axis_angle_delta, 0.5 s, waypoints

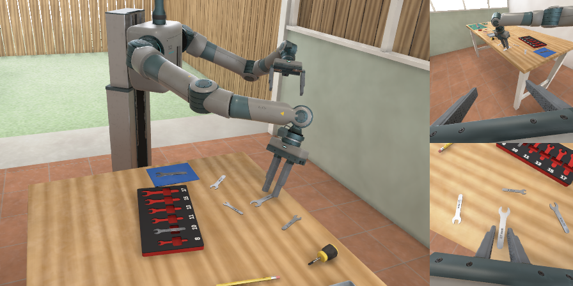R 709 -598 26, -23 -36 -90, -84 54 -1, 30. L 662 12 188, 13 -83 -53, -97 -22 10, 128. Camera 820 -1690 692, -25 87 -42, 96 29 4

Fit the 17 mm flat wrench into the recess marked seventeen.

right position: -0.1 0.1 -1.2; rotation: 0.83 0.56 0.02 0.5
left position: 0.0 0.0 0.0; rotation: -0.65 -0.74 0.18 0.1
